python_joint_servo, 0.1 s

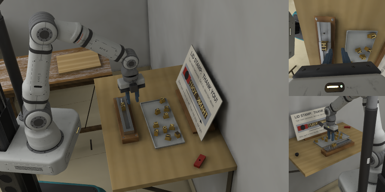R joints -24 10 120 0 49 88, 437 170 86, 0 0 -100, 90 45 0, 28. Torso joints 413. Camera 725 -1154 1242, -13 75 -64, 99 13 -5
arm.servo_j([-0.425, 0.174, 2.101, -0.005, 0.863, 1.537])
arm.gripper.move(0.028)
torso.move(0.413)

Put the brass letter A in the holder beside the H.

arm.servo_j([-0.377, 0.320, 1.933, -0.004, 0.885, 1.302])
